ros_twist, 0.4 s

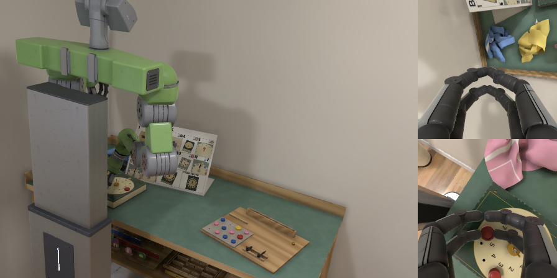R 279 202 873, -25 37 -90, 84 55 -1, 1, tips 19 -14 126, 18 4 124, -18 18 130, -18 -18 130. L 530 426 1189, 52 1 -85, -84 17 -51, 0, tips 19 4 146, 18 -5 145, -18 -5 146, -18 4 146. Base. Camera -1028 -926 1816, 84 40 -37, 46 -88 9

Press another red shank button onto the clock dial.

right_twist: {linear: {x: -0.005, y: 0.006, z: -0.013}, angular: {x: 0.01, y: 0.01, z: 0.00}}
right_gripper: {position: 0.001}
right_thumb: {thumb_x: 0.000, thumb_y: 0.000, thumb_z: 0.000}
right_index: {index_x: 0.000, index_y: 0.000, index_z: 0.000}
right_middle: {middle_x: 0.000, middle_y: 0.000, middle_z: 0.000}
right_ring: {ring_x: 0.000, ring_y: 0.000, ring_z: 0.000}
left_twist: {linear: {x: 0.000, y: 0.000, z: 0.000}, angular: {x: 0.00, y: 0.00, z: 0.00}}
left_gripper: {position: 0.000}
left_thumb: {thumb_x: 0.000, thumb_y: 0.000, thumb_z: 0.000}
left_index: {index_x: 0.000, index_y: 0.000, index_z: 0.000}
left_middle: {middle_x: 0.000, middle_y: 0.000, middle_z: 0.000}
left_ring: {ring_x: 0.000, ring_y: 0.000, ring_z: 0.000}
cmd_vel: {linear: {x: 0.000, y: 0.000}, angular: {z: 0.000}}
